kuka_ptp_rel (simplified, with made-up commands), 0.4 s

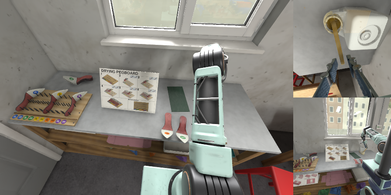R joints 2 64 -30 56 -2 52 71, 684 -312 175, 6 -50 -87, 99 13 0, 32. Torso joints 409. Base. Head 6 49. Camera -2 143 762, 66 7 -75, 10 -99 0

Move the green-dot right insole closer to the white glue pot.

PTP_REL {A1 -1.38, A2 -9.47, A3 1.55, A4 14.11, A5 1.08, A6 -7.39, A7 -2.58}
GRIP(29.0)
